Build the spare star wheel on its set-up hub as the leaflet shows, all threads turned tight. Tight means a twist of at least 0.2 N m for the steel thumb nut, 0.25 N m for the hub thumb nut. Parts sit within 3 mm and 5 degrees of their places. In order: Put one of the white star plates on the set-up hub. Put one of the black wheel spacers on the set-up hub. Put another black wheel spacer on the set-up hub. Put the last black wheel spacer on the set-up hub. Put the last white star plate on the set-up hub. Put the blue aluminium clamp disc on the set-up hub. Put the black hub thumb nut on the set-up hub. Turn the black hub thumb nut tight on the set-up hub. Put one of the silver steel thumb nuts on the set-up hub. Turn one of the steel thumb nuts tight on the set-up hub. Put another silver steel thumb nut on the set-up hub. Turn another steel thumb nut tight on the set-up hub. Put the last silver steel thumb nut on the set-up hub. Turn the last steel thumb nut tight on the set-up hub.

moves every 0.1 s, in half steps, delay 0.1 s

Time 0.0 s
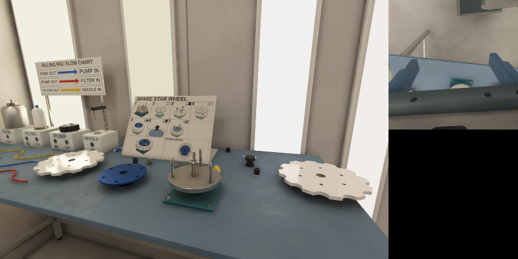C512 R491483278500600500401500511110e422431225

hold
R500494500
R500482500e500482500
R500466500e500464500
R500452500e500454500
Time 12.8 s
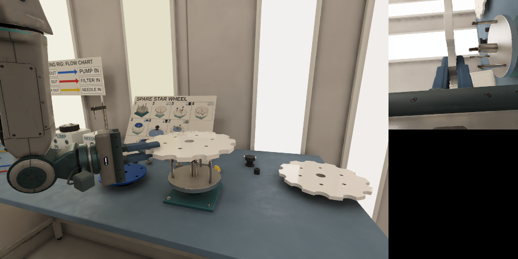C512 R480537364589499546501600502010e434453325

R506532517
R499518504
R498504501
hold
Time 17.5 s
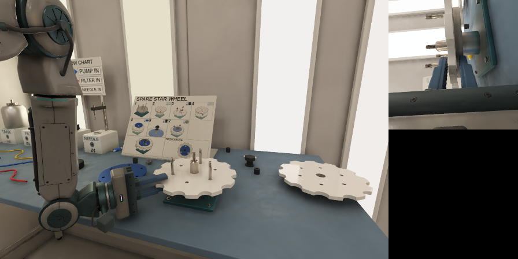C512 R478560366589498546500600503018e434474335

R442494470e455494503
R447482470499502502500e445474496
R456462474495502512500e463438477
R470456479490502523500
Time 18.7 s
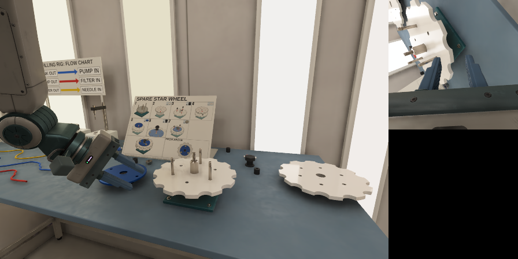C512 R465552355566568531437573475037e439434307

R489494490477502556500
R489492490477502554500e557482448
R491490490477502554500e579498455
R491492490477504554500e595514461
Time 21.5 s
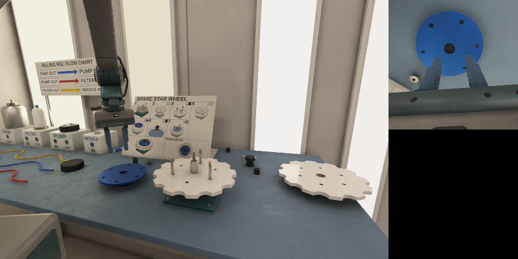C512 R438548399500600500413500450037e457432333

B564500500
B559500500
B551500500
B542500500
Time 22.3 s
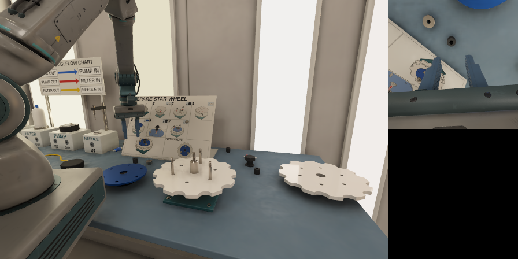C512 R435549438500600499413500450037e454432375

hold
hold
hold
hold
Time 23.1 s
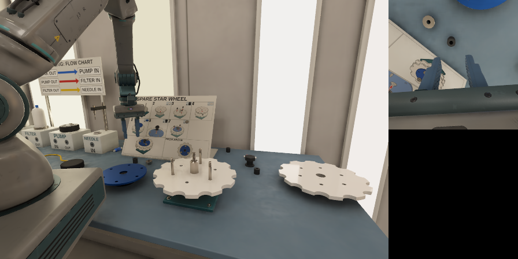C512 R435548438500600500413500450037e454432375

E407522
E393525
E399523
E426517
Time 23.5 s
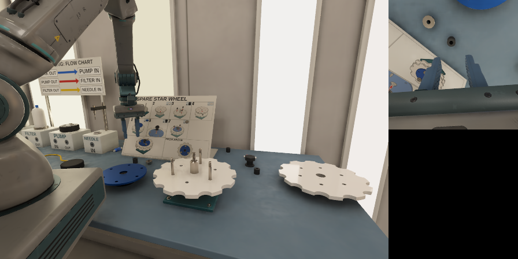C512 R435548438500600500413500450037e454432375

hold
hold
hold
hold
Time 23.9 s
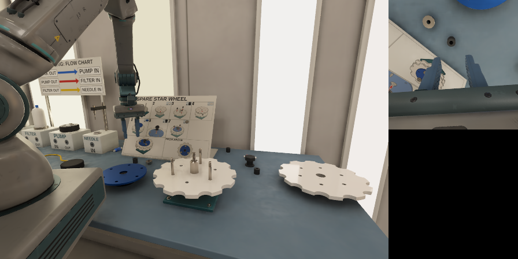C512 R435548438500600500413500450037e454432375

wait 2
R500506500
R502534496
R502562493
R501572494
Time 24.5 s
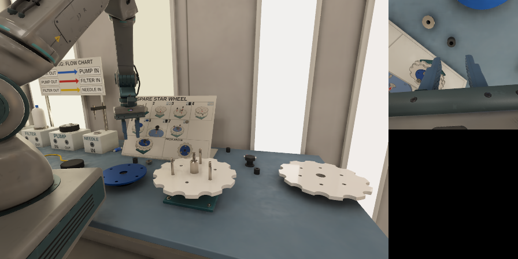C512 R435551437500600500413500450037e454433376

R500562497
R500536497
hold
R500500500
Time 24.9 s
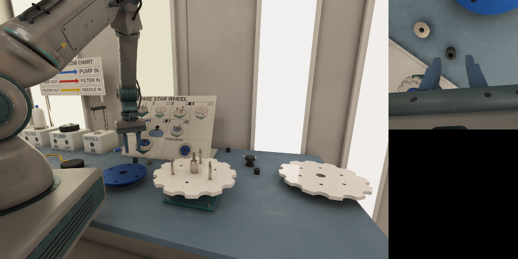C512 R436564437500600500413500450037e455439383

hold
R500500500
hold
R500502500
R502520503502500499500
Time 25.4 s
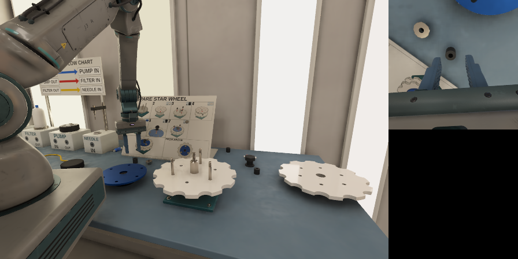C512 R436564437500600500413500450037e455439383

R506540508
R505550506
R501548502
R500530500e505520516
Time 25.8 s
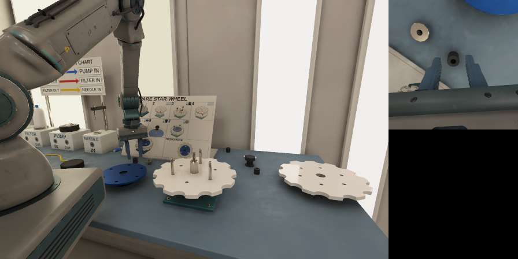C512 R437573438500600500413500450037e455444389

hold
hold
hold
hold
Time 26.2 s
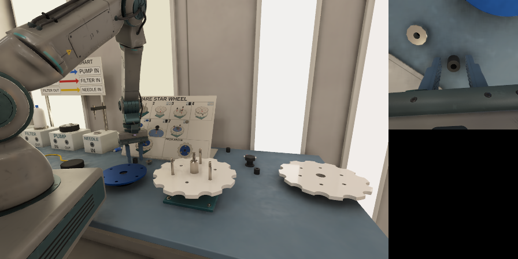C512 R437574438501600500413501450037e456445389

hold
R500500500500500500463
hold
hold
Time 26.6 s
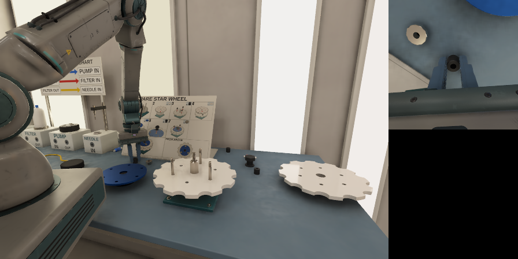C512 R437574438501600500413501450019e456445389

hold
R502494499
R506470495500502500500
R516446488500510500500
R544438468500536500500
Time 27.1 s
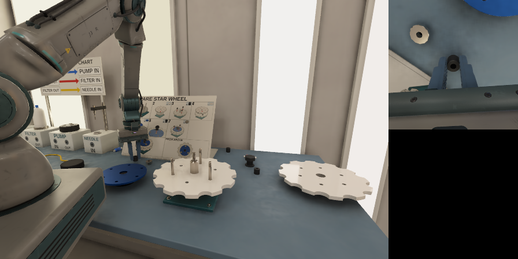C512 R438568437501600500412501453019e456441385

R568442451500564500500
R584446442500576500500
R586450438498576501500
R586454438498576501500
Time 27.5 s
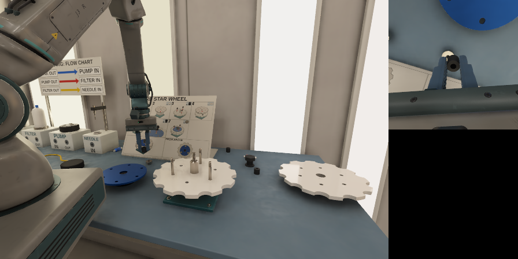C512 R452558427501600501400501494018e456433374

R587454439500576500500e498464430
R586452438500576500500
R587452436500576500500
R587454436500576500500
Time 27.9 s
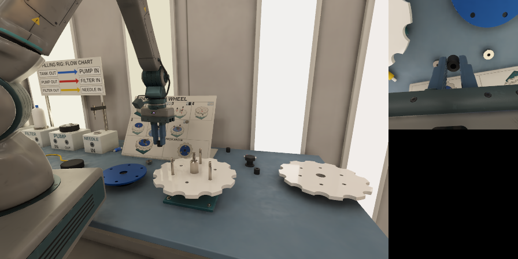C512 R470548414500600500412500548018e456425359

R586454438498576501500
R587460436498576501500
R590470437499578498500
R592488435499580498500
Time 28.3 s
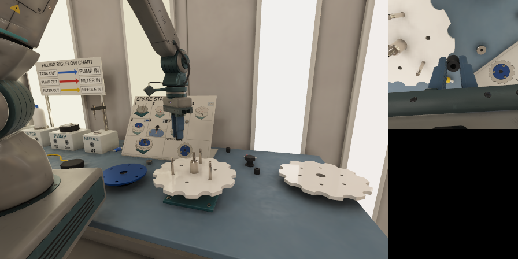C512 R488539401500600500451500587018e453420349

R586504438500576500500e526508485
R556508458500548500500
hold
R500500500499502498500
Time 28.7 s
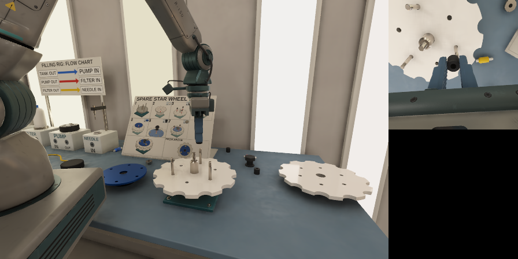C512 R503539390500600500493500600018e456421346

hold
hold
hold
hold
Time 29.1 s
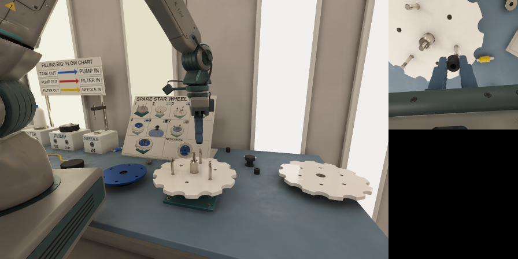C512 R502539390500600500493500600018e456421346

R498500501
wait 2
R498502501
R500506503
R501510504
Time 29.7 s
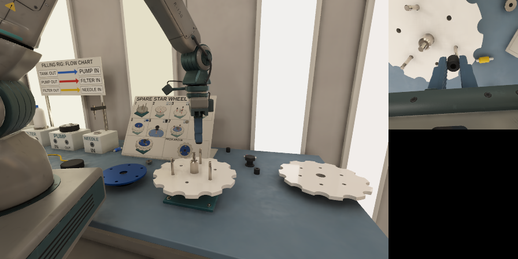C512 R502540391500600500493500600018e456421347

R501512504
R501512504
R501510504
R502510503
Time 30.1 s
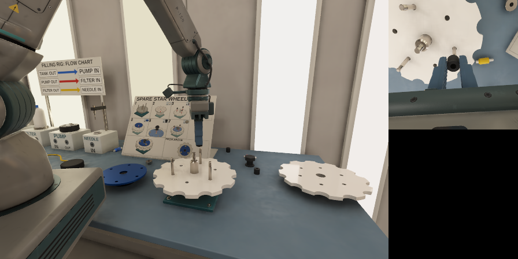C512 R502542391500600500493500600018e458422348

R501510502
R503510500
R503510500
R503510500
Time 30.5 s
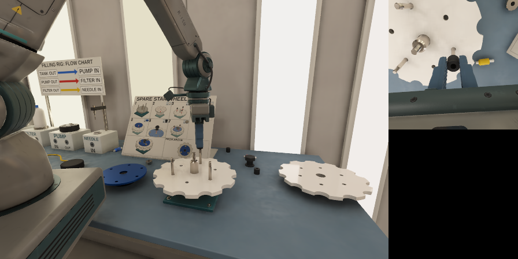C512 R503544392500600500493500600018e459423349

R500512500
R500512500
R500510500
R500510500
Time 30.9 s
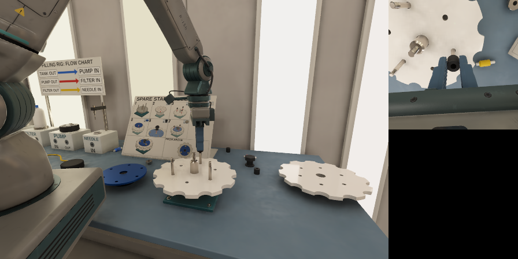C512 R503547392500600500493500600018e461425350

R499510498
R500512500
R500512500
R500512500
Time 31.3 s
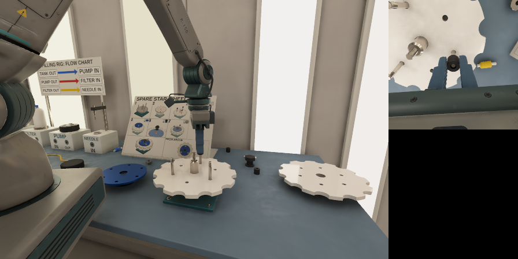C512 R503549392500600500493500600018e462425350

R500510500
R500510500
R500510500
R500510500
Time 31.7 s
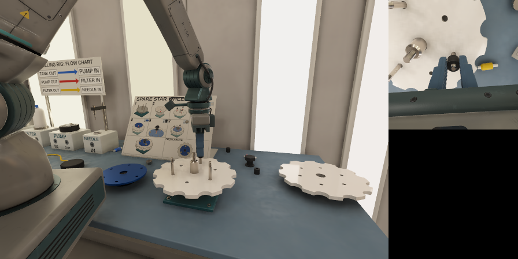C512 R503552392500600500493500600018e463427351

R500510500
R500512500
R500512500
R500512500
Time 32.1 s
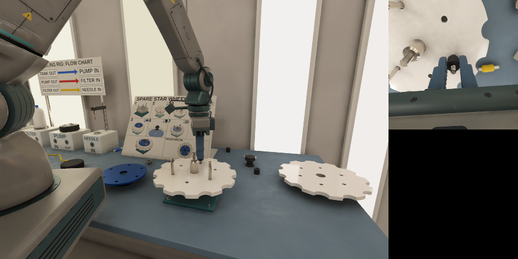C512 R503554392500600500493500600018e465428352

R500510500
R500510500
R500510500
R499512498
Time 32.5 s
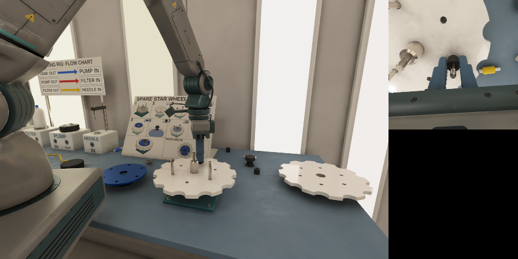C512 R503556392500600500493500600018e466429353

R499512498
R500510500
R500500500
hold
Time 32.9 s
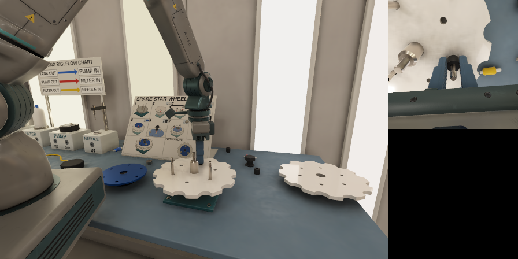C512 R503557392500600500493500600018e466429354

hold
hold
hold
hold
R500500500500500500512
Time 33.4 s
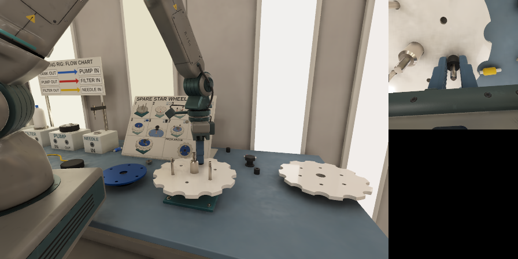C512 R503557392500600500493500600018e466429353

hold
hold
hold
R500486500
R500446500
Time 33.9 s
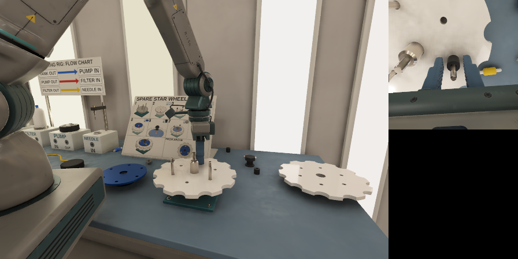C512 R503557392500600500493500600030e466429353

R504412502500498500500
R519410505500492500500
R540438512500482500507
R570488521500470500500
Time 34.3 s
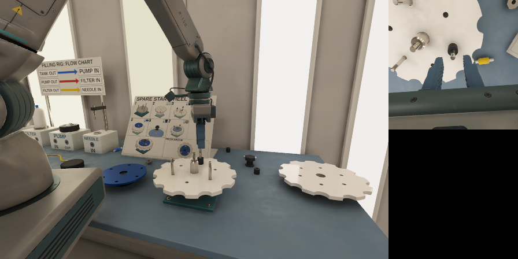C512 R505542392500600500491500600030e459423349

R589526526500460500500
R599544529500456500500
R599544529500456500500e587572510
R599544529500456500500
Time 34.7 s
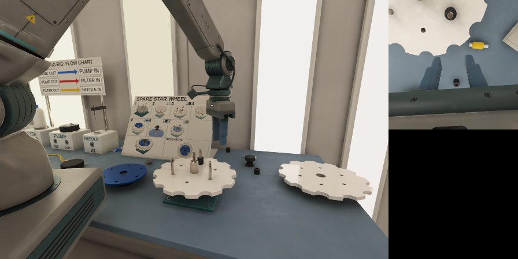C512 R524545398500600500461500592037e475436351

R599544529500458500500
R598544530502456499500
R591546528500460497500
R569558520500470497500
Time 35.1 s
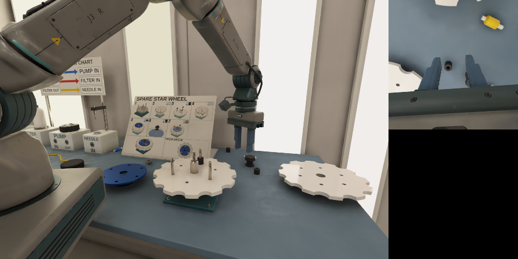C512 R545554404499600500435499576037e490454355

R544562514499480498500
R519540508500490500500
hold
hold
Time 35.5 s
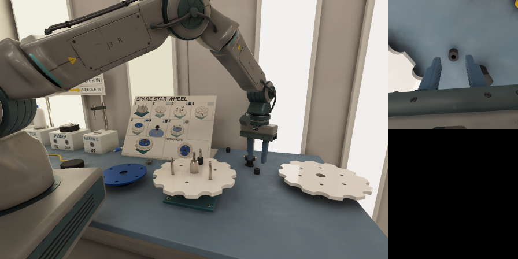C512 R553564407499600500426500567037e495463357

hold
R500500500
hold
R501506502
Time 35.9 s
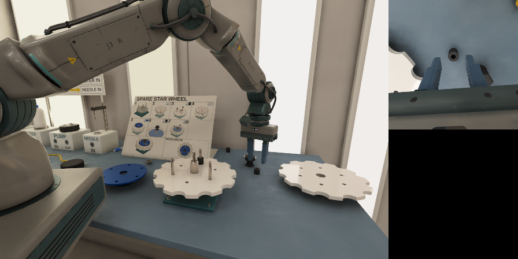C512 R553564407499600500426500567037e495463357

R504524505499500498500
R505540506
R504548505
R501544502
